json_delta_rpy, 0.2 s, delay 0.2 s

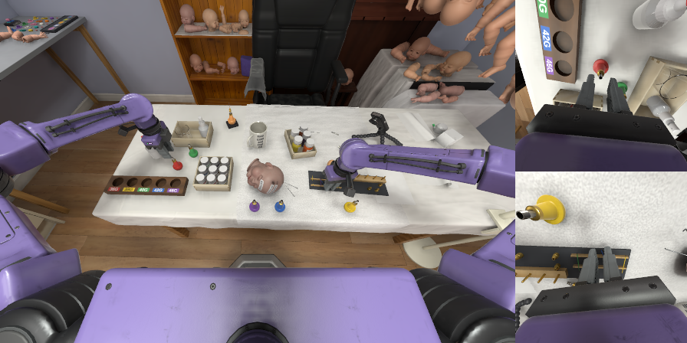R 425 -282 50, 0 0 -100, -12 99 0, 14. L 547 356 111, 0 0 -100, 100 0 0, 26. Base. Head 0 58. Camera 119 -1 652, 53 0 -85, 0 -100 0

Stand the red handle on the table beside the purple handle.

{"right": {"position": {"x": -0.4, "y": 0.0, "z": -0.3}, "rotation": {"roll": 0.1, "pitch": 0.1, "yaw": -0.1}}}
